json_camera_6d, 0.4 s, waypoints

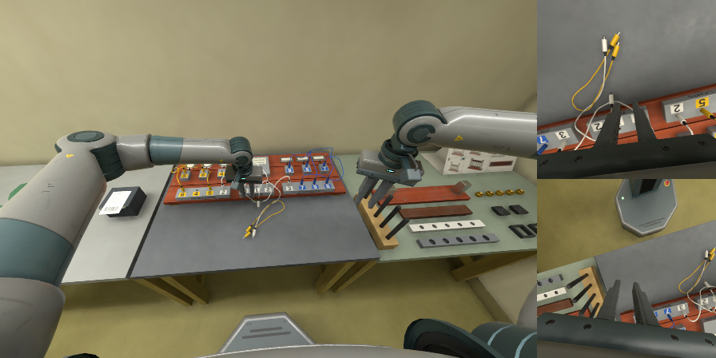R 290 68 540, 0 68 73, -94 -26 24, 26. L -85 66 755, 1 58 82, -100 -2 2, 26. Base. Camera 682, 0 -69 -73
{"right": {"position": [0.290, 0.068, 0.540], "rotation": [-0.351, 0.682, -0.642, -0.936, -0.256, 0.240], "gripper": 0.026}, "left": {"position": [-0.085, 0.066, 0.755], "rotation": [-0.034, 0.816, -0.578, -0.999, -0.024, 0.024], "gripper": 0.026}, "base": [0.000, 0.000, 0.000]}

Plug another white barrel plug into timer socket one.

{"right": {"position": [0.290, 0.068, 0.540], "rotation": [-0.351, 0.682, -0.642, -0.936, -0.257, 0.239], "gripper": 0.026}, "left": {"position": [-0.045, 0.083, 0.771], "rotation": [-0.020, 0.771, -0.637, -1.000, -0.015, 0.014], "gripper": 0.026}, "base": [0.000, 0.000, 0.000]}
